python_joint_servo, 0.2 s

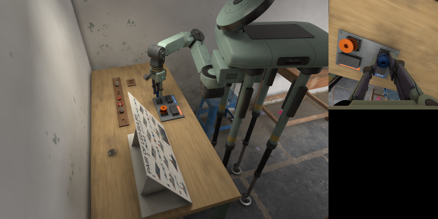R joints 83 110 -62 133 -56 95 21, 518 -45 965, 0 0 -100, 58 -81 0, 29. Torso joints 600. Base. Camera 456 909 1657, 3 -76 -65, -100 -1 -3
arm.servo_j([1.455, 1.925, -1.076, 2.320, -0.978, 1.660, 0.363])
arm.gripper.move(0.029)
torso.move(0.600)
base.move(0.000, 0.000, 0.000)

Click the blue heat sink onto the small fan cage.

arm.servo_j([1.455, 1.922, -1.080, 2.323, -0.982, 1.657, 0.364])
arm.gripper.move(0.020)
